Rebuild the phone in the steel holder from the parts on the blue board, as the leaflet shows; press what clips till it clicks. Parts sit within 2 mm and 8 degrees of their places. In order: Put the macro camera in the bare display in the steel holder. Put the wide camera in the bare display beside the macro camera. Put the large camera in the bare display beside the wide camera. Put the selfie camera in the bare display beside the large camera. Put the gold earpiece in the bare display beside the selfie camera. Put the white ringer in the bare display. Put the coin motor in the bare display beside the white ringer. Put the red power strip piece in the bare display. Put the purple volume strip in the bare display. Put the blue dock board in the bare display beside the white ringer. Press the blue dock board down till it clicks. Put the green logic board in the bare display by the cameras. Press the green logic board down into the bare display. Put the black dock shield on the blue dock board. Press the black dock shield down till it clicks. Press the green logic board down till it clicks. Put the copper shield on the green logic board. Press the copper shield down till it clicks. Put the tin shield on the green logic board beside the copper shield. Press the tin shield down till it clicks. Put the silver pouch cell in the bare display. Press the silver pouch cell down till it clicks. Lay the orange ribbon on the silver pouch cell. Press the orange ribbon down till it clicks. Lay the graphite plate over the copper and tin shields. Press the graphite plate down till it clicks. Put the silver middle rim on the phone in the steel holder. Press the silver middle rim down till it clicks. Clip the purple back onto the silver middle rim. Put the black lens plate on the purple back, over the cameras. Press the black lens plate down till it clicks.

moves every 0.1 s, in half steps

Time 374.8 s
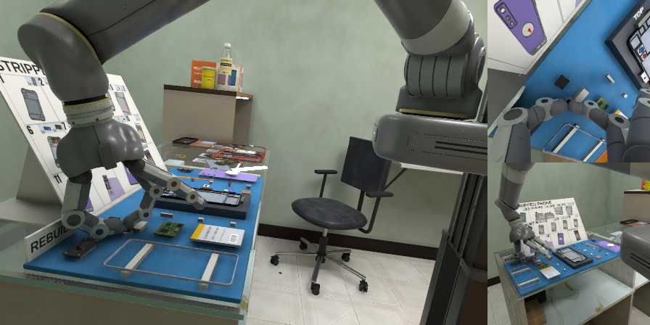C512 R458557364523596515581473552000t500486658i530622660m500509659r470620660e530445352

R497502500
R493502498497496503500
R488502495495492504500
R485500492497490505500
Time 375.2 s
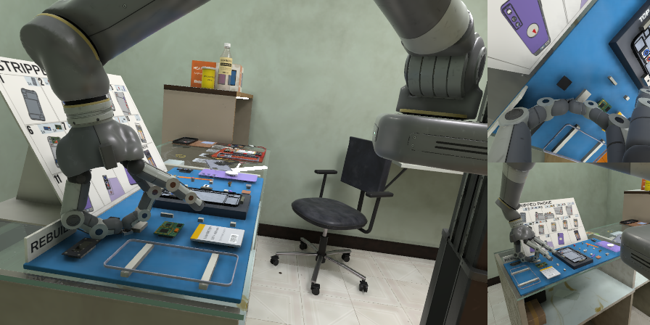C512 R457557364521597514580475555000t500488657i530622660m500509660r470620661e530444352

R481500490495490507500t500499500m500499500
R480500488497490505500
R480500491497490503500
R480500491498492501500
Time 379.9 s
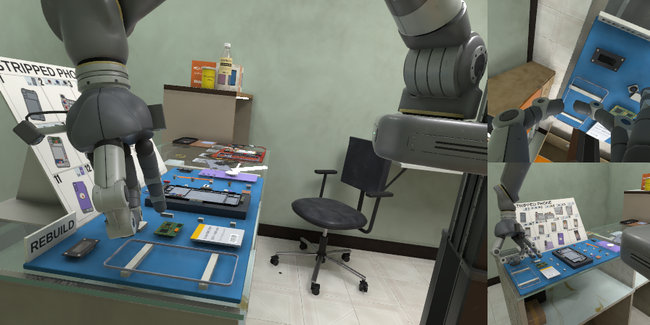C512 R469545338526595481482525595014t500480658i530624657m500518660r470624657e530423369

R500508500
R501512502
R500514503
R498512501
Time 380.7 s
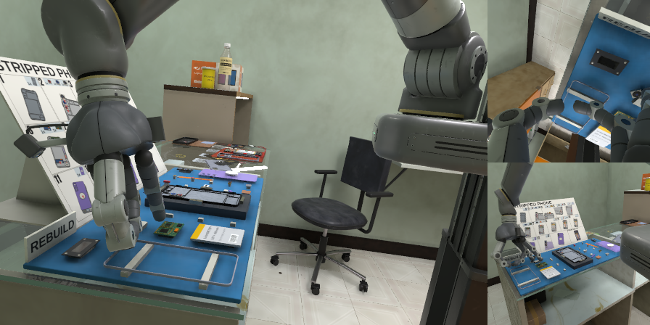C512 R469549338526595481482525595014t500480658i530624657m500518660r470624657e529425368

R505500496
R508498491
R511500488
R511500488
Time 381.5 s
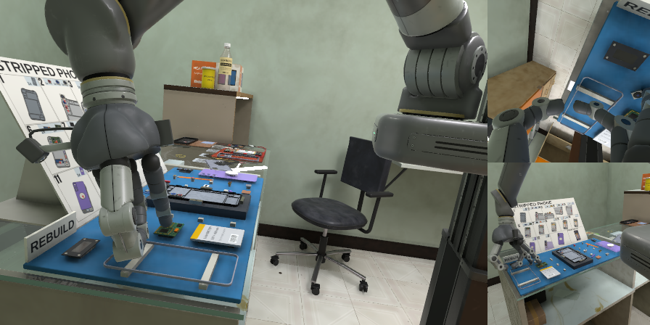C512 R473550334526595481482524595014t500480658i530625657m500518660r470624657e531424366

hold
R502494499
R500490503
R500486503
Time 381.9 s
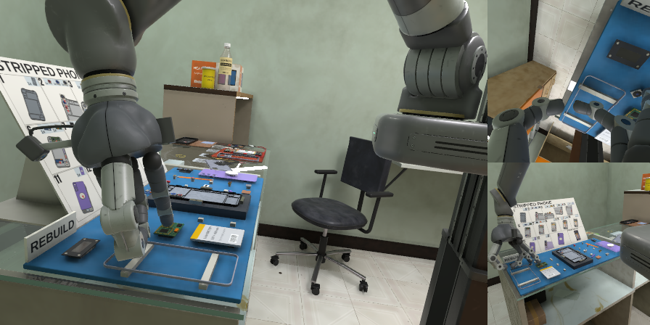C512 R473548333526595481482525595014t500480658i530625657m500518660r470624657e532423366

R498484501
hold
R500496500
hold
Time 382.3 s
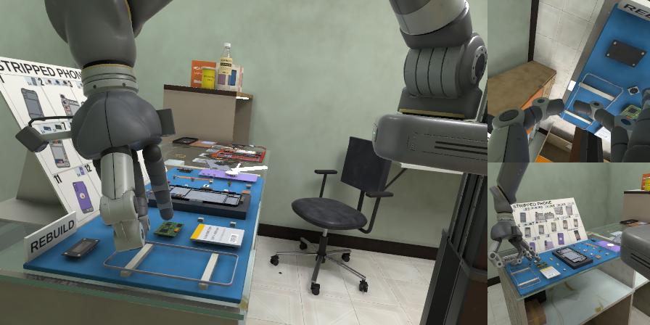C512 R473546333526595481482525595014t500480658i530625657m500518660r470624657e532422367

hold
hold
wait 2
R499502506503508500500
R496502514505518503500
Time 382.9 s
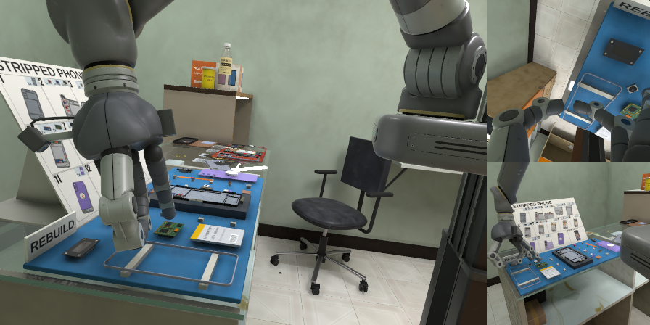C512 R473547334525595481486523596014t500480658i530625657m500518660r470624657e532422366

R488506533512538511500e526482484
R484510552520560515500e538480474
R480512563526572515500e539488465
R475516570527574514500e534504456
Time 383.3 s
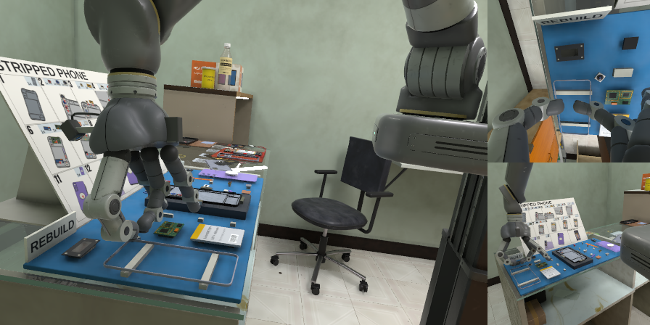C512 R469549346508599488530509595014t500480658i530625657m500518660r470624657e539419362

R473516567526566509500e523518455
R478514558524554506500e512528461
R482510544518538503500
R489506530511522501500
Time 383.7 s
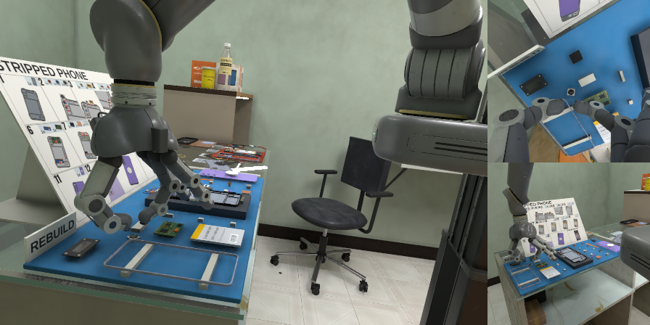C512 R464552357503600501560498580014t500480658i530625657m500518660r470624657e542424354

R494502518506510501500
R498502510
hold
hold
hold
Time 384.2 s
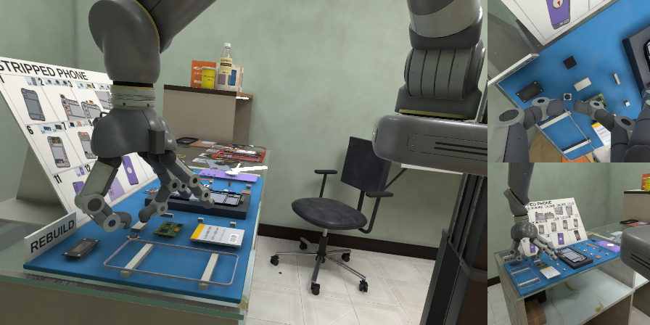C512 R463552359503600503564496577014t500480658i530625657m500518660r470624657e541425353

R500500500
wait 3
R500504500
R498510501
R497516500
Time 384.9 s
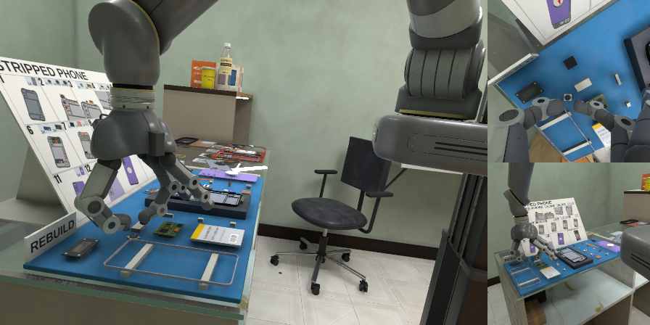C512 R463553359502600503564496577014t500480658i530625657m500518660r470624657e541426353

R497520500498502501500
R498518501
R501512502500500500500
R500508500
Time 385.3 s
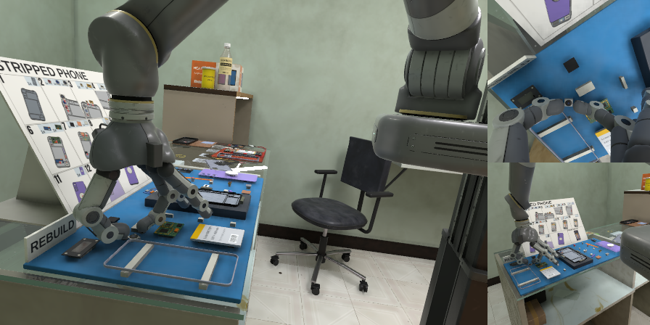C512 R463557359502600503564497576014t500480658i530625657m500518660r470624657e539428353

hold
hold
R503500500t500504500m500496500
Rt500505500m500495500
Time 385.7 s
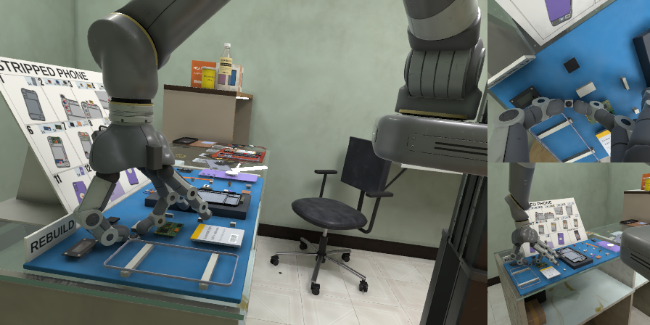C512 R462558359502600503564497577014t500480658i530625657m500517660r470624657e539428353

R500500500
Rt500504500m500495500
Rt500499500i500499501m500499499r500499501
Ri500498502r500498502
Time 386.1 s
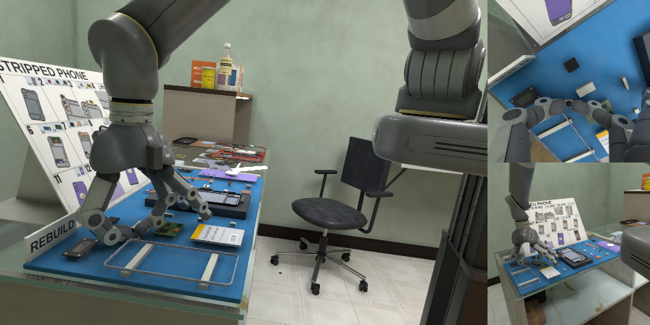C512 R463558359502600503564497577007t500484658i530625657m500515661r470624657e539428353

Ri500497503r500497503
Rt500501499i500497503m500498499
Rr500498502
hold
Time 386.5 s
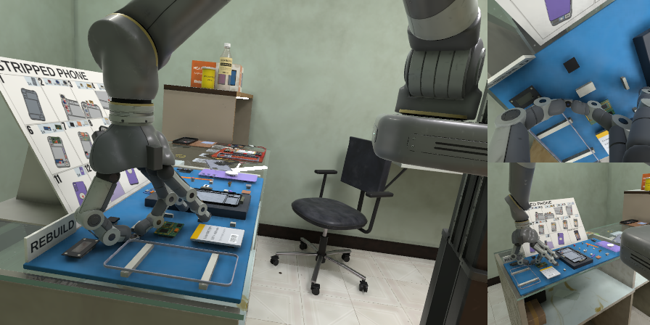C512 R463558359502600503564497577008t500483658i530622659m500514660r470622659e539428353

Rr500499501
R500498500i500500499
R500494500
R501488502500502500500i500499500
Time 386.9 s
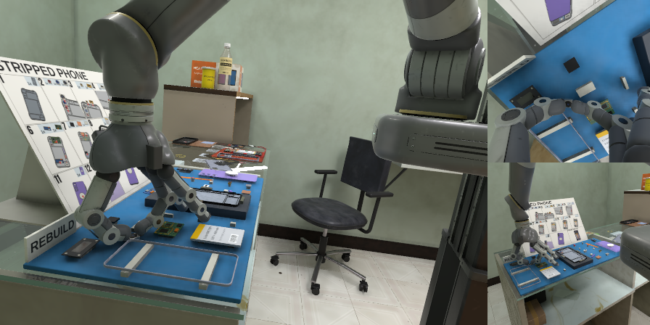C512 R463557359502600503564497577008t500483658i530620660m500514660r470621660e539428353

R501480510500508500500
R501474523500518500500
R503472544500536500500
R505476566500556500500
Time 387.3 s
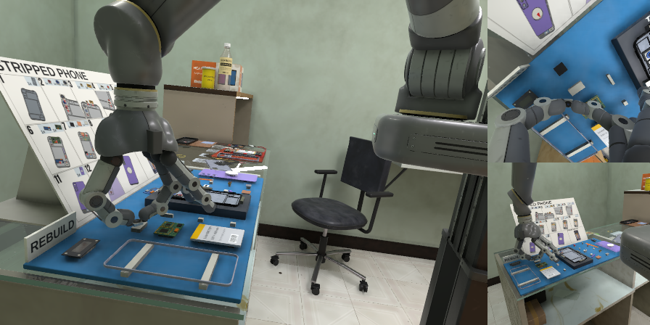C512 R463552365502600502575497566008t500483658i530620660m500514660r470621661e541425354

R505484584500568500500
R506492591500572500500
R506498591499568498500
R505500587502558499500
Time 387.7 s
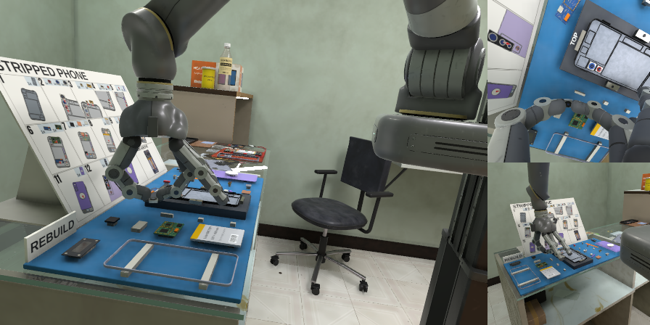C512 R464550384503600500598497518008t500483658i530620660m500514660r470621661e538424357

R504500577502544499500
R504500561500532500500
R504500546500520500500
R503500531502510499500
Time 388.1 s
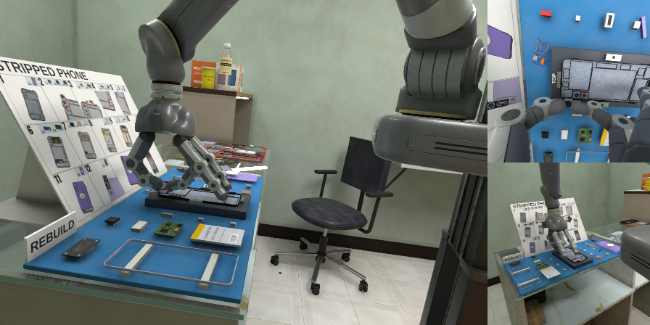C512 R465550398503600499600497491008t500483658i530620660m500514660r470621661e535425360

R503500519503504500500
R499500508
R500498503500500500500
hold
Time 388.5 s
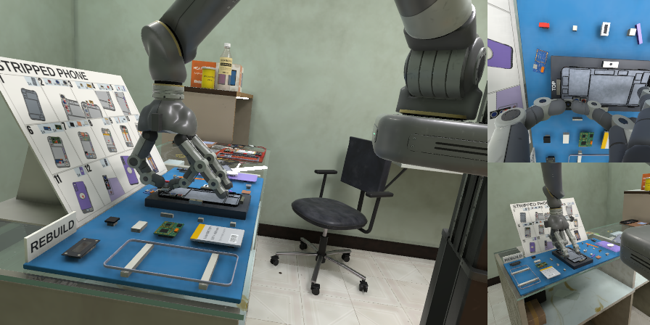C512 R465550400503600500599497489008t500483658i530620660m500514660r470621661e534425361

hold
hold
hold
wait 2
R500504500
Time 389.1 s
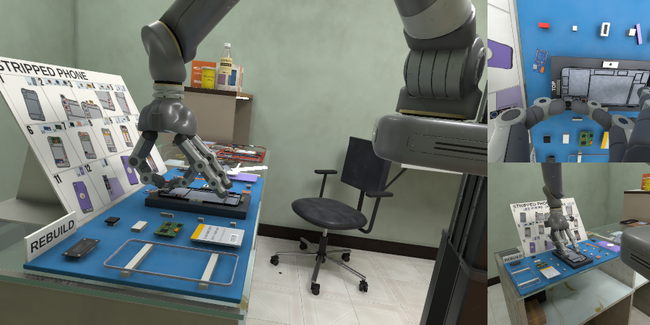C512 R465550400503600500599497489008t500483658i530620660m500514660r470621661e534425361

R500508500
R499510498
R499508498
R502506499498498501500
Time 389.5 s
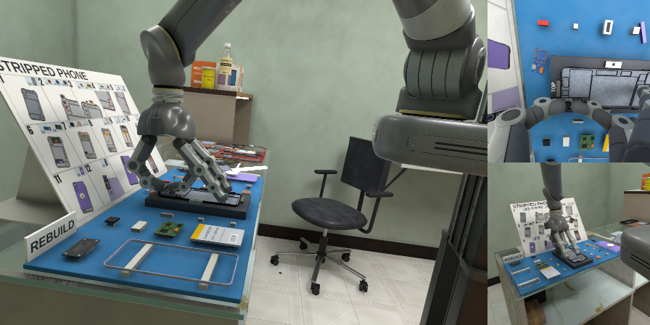C512 R465552400503600500599497490008t500483658i530620660m500514660r470621661e534426361

R502504499t500501500
R500502500500500500500t500501500m500499500
Rt500499500m500501500
R500500500t500497500m500502500
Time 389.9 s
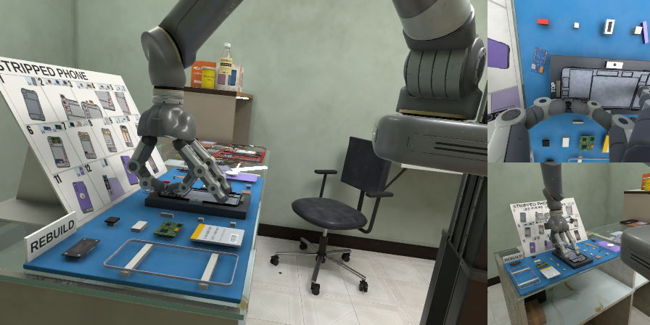C512 R465552400503600500599497490008t500483658i530620660m500514660r470621661e533426361

Rm500503500
hold
Rt500499500
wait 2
R499496506
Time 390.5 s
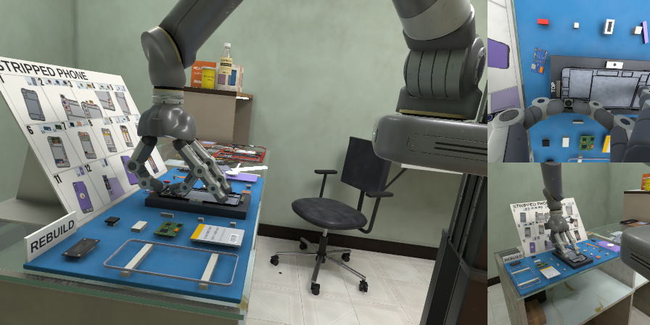C512 R465552400503600500599497490013t500480658i530620660m500517660r470621661e533426361

R499490514
R497486534i500502499r500501499
R495484554t500504500i500505497m500497500r500504496
R490488573500502503500t500501500i500503498m500499500r500502498
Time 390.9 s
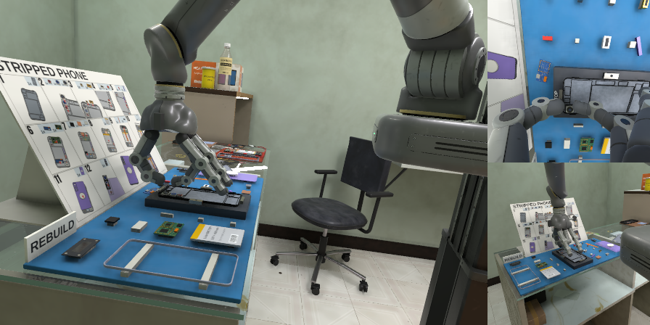C512 R464550407503600500599497490012t500481658i530623659m500516660r470621660e532425365

R488494586t500503500i500502498m500497500r500503497
R490498591500500503500t500501500i500499501m500499500r500501500
R490500591t500502500i500502498r500502499
R490502589t500500499i500502498m500499500r500500501
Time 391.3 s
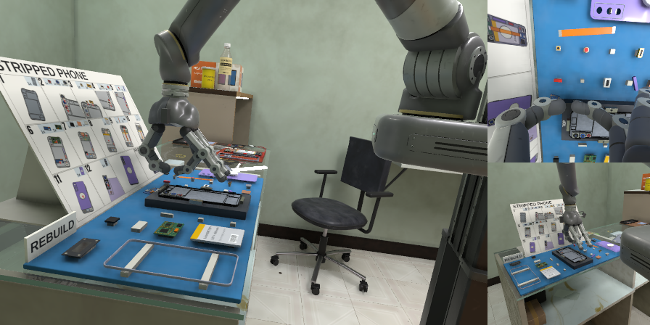C512 R462549424501600499599499490008t500483658i530622660m500514660r470624657e525425376

R489506584501502502500t500500499i500503497m500499500r500500499
R490508573t500501500
R493506560501500502500i500504496r500501499
R495504544
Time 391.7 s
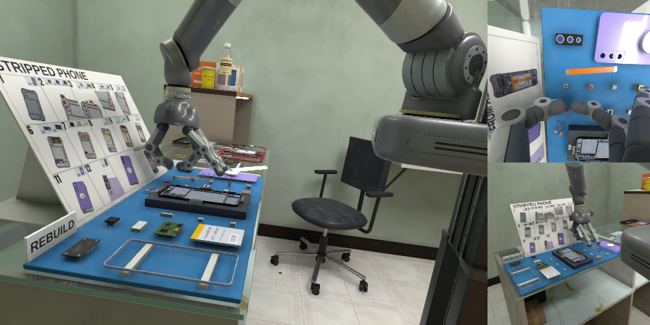C512 R460550443501600499599499489007t500484658i530622660m500514660r470624657e519428386

R497504531
R498502517i500503497
R499500506
hold
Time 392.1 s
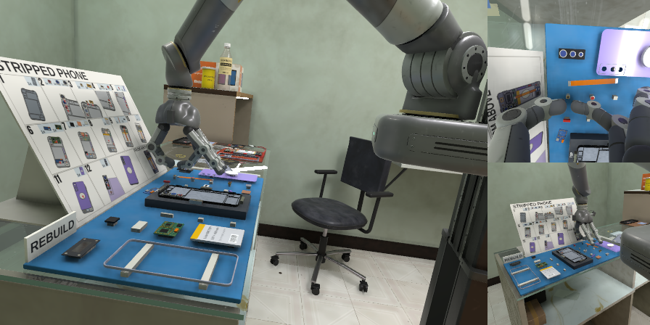C512 R459551447501600500599499489006t500484658i530621660m500513660r470624657e518429388

R500500500i500503497
hold
hold
Ri500503497
hold
Ri500503497
Ri500503497
Ri500506494
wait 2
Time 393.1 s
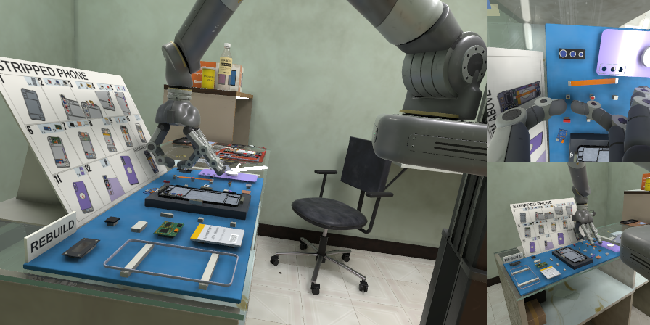C512 R459551447500600500599500489006t500484658i530618662m500513660r470624657e518429388

R500504500
R500510500500500503500
R500516500
R500516500
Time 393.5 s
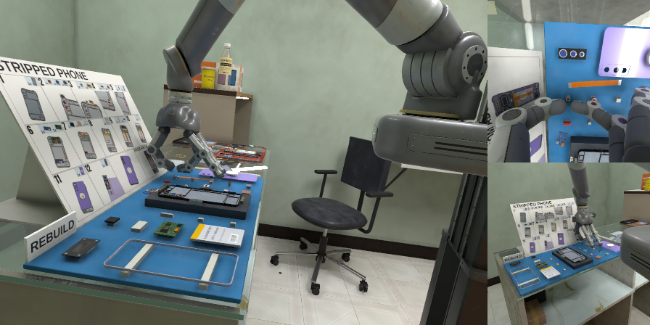C512 R459553447499600500599501489006t500484658i530619662m500513660r470624657e517429389

R500516500
R500512500
R500508500
R500504500
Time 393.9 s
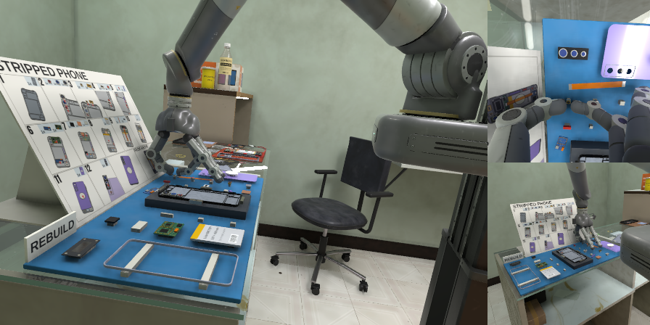C512 R459556447499600500599501489006t500484658i530619662m500513660r470624657e516431389

R500502500
Rt500504500m500496500
Rt500505500m500495500
Rt500505500m500495500
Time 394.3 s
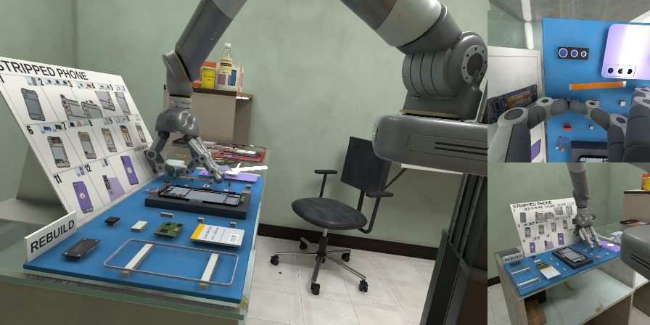C512 R459556447499600500599501489001t500486658i530619662m500511660r470624657e516431389

Rt500505500m500496500
Rt500500499i500505495m500499499r500499501
Ri500504496r500498502
Rr500497503
Ri500504497
